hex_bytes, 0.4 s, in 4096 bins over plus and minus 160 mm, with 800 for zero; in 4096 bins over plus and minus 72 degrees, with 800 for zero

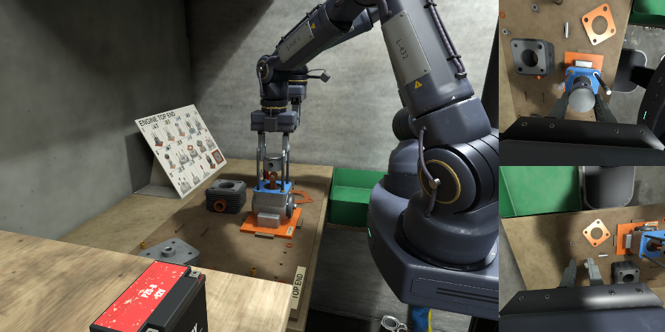R 150 191 1037, 0 100 0, -30 0 -95, 21. L 61 242 813, 0 100 0, 96 0 -29, 49. Base. Camera 1242, 0 31 95, 100 1 0

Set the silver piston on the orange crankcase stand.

800800800800800800CFC7F77FD8877FE8027B3A96800800800
